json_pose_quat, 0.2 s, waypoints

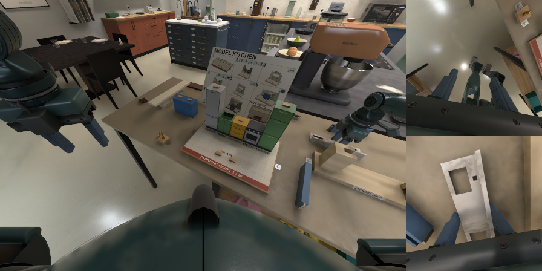R 484 -570 14, 1 0 -100, -85 52 -1, 56. L 306 267 228, 1 0 -100, 25 -97 0, 62. Base. Head 0 47. Camera 109 0 466, 68 0 -73, 0 -100 0
{"right": {"position": [0.484, -0.570, 0.014], "rotation": [0.004, -0.488, 0.873, -0.003], "gripper": 0.056}, "left": {"position": [0.306, 0.267, 0.228], "rotation": [0.001, -0.992, -0.125, -0.004], "gripper": 0.062}, "base": [0.000, 0.000, 0.000], "head": [0.001, 0.819]}

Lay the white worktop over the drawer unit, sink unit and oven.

{"right": {"position": [0.484, -0.570, 0.016], "rotation": [0.006, -0.488, 0.873, 0.001], "gripper": 0.046}, "left": {"rotation": [0.003, -0.992, -0.125, -0.005]}, "base": [0.000, 0.000, -0.001], "head": [-0.007, 0.820]}
